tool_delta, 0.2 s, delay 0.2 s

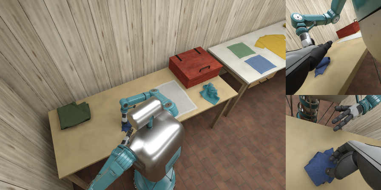R -200 1411 821, 6 94 33, -23 34 -91, 23, tips 15 28 124, 21 66 125, 4 66 125. L -154 1444 627, 38 85 35, -11 42 -90, 29, tips 56 -104 74, 27 -144 96, 4 -153 102. Base. Camera 2299, -3 78 62, 100 4 0

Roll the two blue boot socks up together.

R498480502474502506501t500499500i500500500m500500500 L500500500500500500499t499500500i500500500m500500500 B500500500
